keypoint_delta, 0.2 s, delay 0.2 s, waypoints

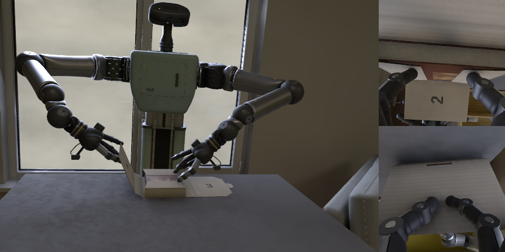R -218 327 1000, 79 59 15, -19 0 98, 8, tips 0 -13 144, 23 102 129, 0 12 147, -23 104 128. L -9 382 1037, -70 70 -14, 19 0 -98, 65, tips 0 42 145, 23 -100 132, 0 -40 147, -23 -102 129. Base. Camera 1255, 1 19 98, 100 -7 0

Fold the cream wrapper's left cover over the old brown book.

R556530511499501502501501493t500500500i500500500m500500500r500500500 L500503501501501495500502504t500499500i500497498m500500500r500500500 B501500500
